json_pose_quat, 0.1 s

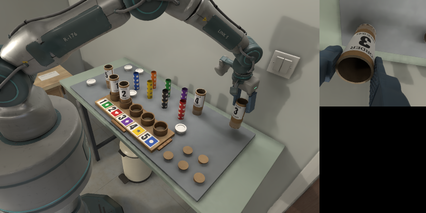R 780 -131 165, 25 6 -97, -19 98 1, 49. Base. Camera 191 -571 667, 35 69 -63, 90 -43 3
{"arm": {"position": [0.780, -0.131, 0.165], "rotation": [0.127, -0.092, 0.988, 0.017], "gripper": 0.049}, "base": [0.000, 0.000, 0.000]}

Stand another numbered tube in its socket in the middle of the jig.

{"arm": {"position": [0.746, -0.107, 0.198], "rotation": [0.126, -0.054, 0.990, 0.012], "gripper": 0.044}}
